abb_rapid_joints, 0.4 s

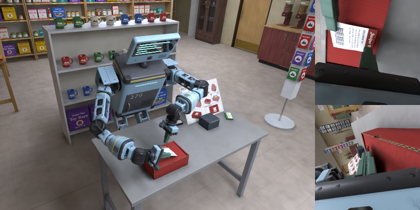R joints 84 30 -60 64 127 -65 6, 602 -82 114, -3 93 -37, 2 -37 -93, 0. L joints 118 11 -97 86 93 -71 -14, 511 -43 138, 2 -21 -98, -100 -3 -1, 0. Torso joints 391. Base. Camera 1422 -672 1014, -74 45 -49, 50 86 4
T_ROB_R: MoveAbsJ [83.7,29.6,-59.8,64.0,126.5,-65.1,6.4], vmax, fine, tool0;
T_ROB_R: g_MoveTo 0.0;
T_ROB_L: MoveAbsJ [118.2,11.4,-97.2,86.4,93.0,-70.6,-14.0], vmax, fine, tool0;
T_ROB_L: g_MoveTo 0.0;
Set_torso [391.1];
Set_base [0.0,0.0,0.0];

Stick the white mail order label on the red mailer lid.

T_ROB_R: MoveAbsJ [83.3,30.1,-59.9,65.6,126.3,-64.3,7.0], vmax, fine, tool0;
T_ROB_L: MoveAbsJ [116.9,10.1,-99.2,85.1,92.0,-68.3,-13.8], vmax, fine, tool0;
T_ROB_L: g_MoveTo 0.3;
Set_base [-0.1,0.1,0.0];
